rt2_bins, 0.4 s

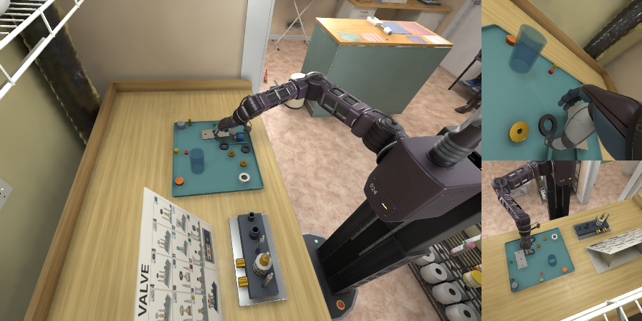R 549 -392 56, 0 0 -100, 95 -32 0, 53, tips 13 7 104, 20 72 105, 5 72 105, -8 33 55, -18 33 50. Base. Camera 656 282 723, -17 -63 -76, -98 16 9

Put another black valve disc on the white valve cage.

0 128 125 127 129 128 127 87 128 128 128 128 128 128 128 128 128 128 128 128 128 128 128 128 128 128
